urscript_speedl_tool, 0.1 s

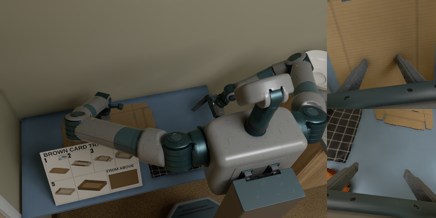R 245 1494 977, -56 82 -12, -24 -3 97, 128. L -251 1535 940, 0 100 0, 25 0 -97, 80. Base. Camera 1550, 3 82 57, 100 -4 0

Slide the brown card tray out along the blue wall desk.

speedl(in_tool([0.000, 0.000, 0.000, 0.00, 0.00, 0.00]), a=5) # right
rq_move(0) # right
speedl(in_tool([0.111, 0.000, 0.000, 0.00, 0.00, 0.00]), a=5) # left
rq_move(95) # left
set_base([0.000, 0.000, 0.00])
